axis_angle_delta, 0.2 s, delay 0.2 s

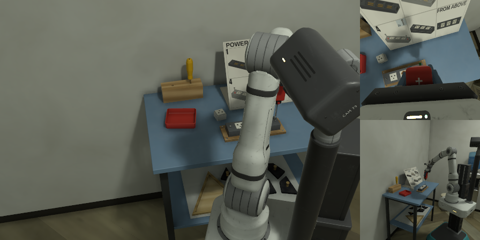R -10 -512 199, 9 -42 -90, -98 -21 0, 42. Base. Camera 37 671 958, 23 -75 -62, -97 -25 -6

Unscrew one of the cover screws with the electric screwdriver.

position: 0.0 0.0 -0.7; rotation: 0.96 -0.07 0.28 0.5; gripper: 3.2
base: 0.0 0.0 0.0
